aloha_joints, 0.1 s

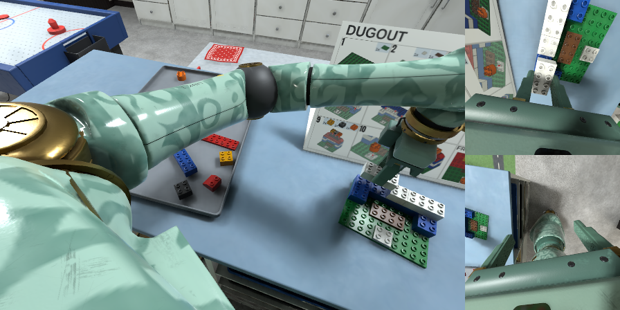R joints 158 75 -98 129 -112 148 -141, 339 -323 296, 0 0 -100, -63 -78 0, 110. L joints 91 12 -68 78 119 -132 36, 586 48 77, 0 0 -100, -96 -29 0, 30. Torso joints 179. Base. Head 50 51. Camera 191 57 444, 41 48 -78, 76 -65 0
[1.586, 0.207, -1.184, 1.359, 2.076, -2.305, 0.620, 0.28, 2.755, 1.314, -1.718, 2.248, -1.963, 2.586, -2.458, 1.00, 0.179, 0.000, 0.000, 0.000, 0.866, 0.893]

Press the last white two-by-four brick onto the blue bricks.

[1.583, 0.204, -1.179, 1.354, 2.066, -2.299, 0.614, 0.00, 2.754, 1.315, -1.718, 2.248, -1.962, 2.586, -2.459, 1.00, 0.179, 0.000, 0.000, 0.000, 0.865, 0.893]
